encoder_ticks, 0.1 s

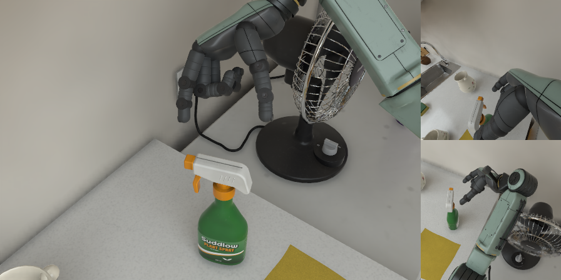R joints -37 40 86 50 -108 16, 417 507 1177, -73 13 -67, 38 89 -24, 71, tips 19 -5 149, 20 117 150, 8 52 89, -13 48 80. Torso joints 746. Camera -71 594 1597, 71 -10 -69, -14 -99 0
1622,2508,3025,2615,814,2230,71,19,-5,149,20,117,150,8,52,89,-13,48,80,746

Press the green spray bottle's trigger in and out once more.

1631,2544,3012,2624,793,2243,71,19,-6,149,20,117,150,8,52,89,-13,48,80,746
